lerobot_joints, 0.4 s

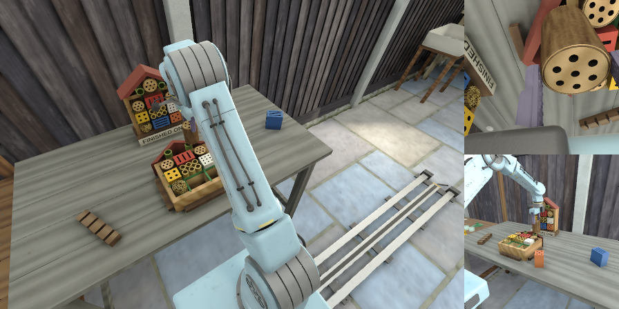R joints -1 43 -10 79 -12 70 58, 657 -55 186, 0 -1 -100, -100 -4 0, 54. Torso joints 529. Base. Camera 7 144 715, 57 -35 -74, -53 -85 0
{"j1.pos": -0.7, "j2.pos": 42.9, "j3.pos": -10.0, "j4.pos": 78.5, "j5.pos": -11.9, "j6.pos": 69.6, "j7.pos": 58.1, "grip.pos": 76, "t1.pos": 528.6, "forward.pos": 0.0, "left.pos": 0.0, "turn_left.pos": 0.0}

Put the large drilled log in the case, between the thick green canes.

{"j1.pos": -6.0, "j2.pos": 45.5, "j3.pos": -10.3, "j4.pos": 74.0, "j5.pos": -11.7, "j6.pos": 71.8, "j7.pos": 63.5, "grip.pos": 61, "t1.pos": 528.6, "forward.pos": 0.0, "left.pos": 0.2, "turn_left.pos": 0.0}
